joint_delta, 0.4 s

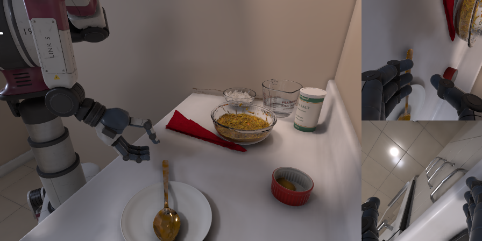R joints 114 10 34 88 -53 -45 -40, 544 -121 53, 0 0 -100, 0 100 0, 126, tips 0 -75 145, 23 74 147, 0 74 147, -23 74 147. L joints 127 -9 11 125 -87 -51 1, 404 328 91, 14 73 -67, 9 66 74, 27, tips 0 23 145, 23 -22 147, 0 -22 147, -23 -22 147. Torso joints 311. Camera 918 251 426, -84 28 -46, 33 94 -4

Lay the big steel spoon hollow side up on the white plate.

L603514552532583466414499t500500500i500500500r500501500
